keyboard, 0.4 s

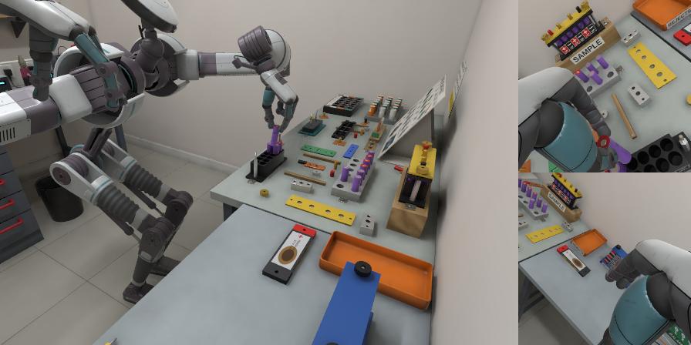R -300 135 498, 1 100 0, 98 -1 -19, 119, tips 21 -14 152, 30 130 154, 6 130 155. L 65 334 912, -7 99 8, -87 -10 49, 5, tips 22 -40 153, 24 -75 155, 9 -55 79. Base. Camera 1296, 1 49 87, 100 -2 0

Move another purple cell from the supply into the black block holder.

L> a1 f29 w4 x5
